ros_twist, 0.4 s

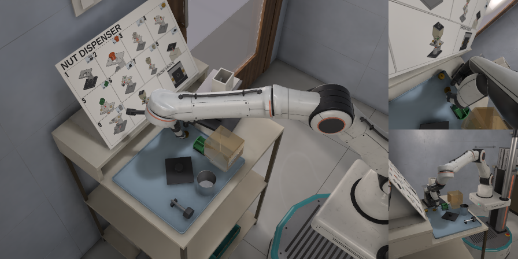R 662 250 47, -11 -5 -99, 42 -91 0, 10, tips 22 44 176, 23 89 177, 8 61 104, -14 57 92, -30 56 83. Camera 114 838 1138, 38 -45 -81, -76 -65 0

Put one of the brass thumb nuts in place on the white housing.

twist: {linear: {x: 0.002, y: -0.002, z: -0.024}, angular: {x: 0.00, y: 0.00, z: 0.00}}
gripper: {position: 0.016}
thumb: {thumb_x: 0.000, thumb_y: -0.001, thumb_z: 0.000}
index: {index_x: 0.002, index_y: 0.003, index_z: 0.000}
middle: {middle_x: 0.001, middle_y: 0.000, middle_z: 0.000}
ring: {ring_x: 0.000, ring_y: -0.001, ring_z: 0.000}
little: {little_x: -0.003, little_y: 0.000, little_z: 0.000}
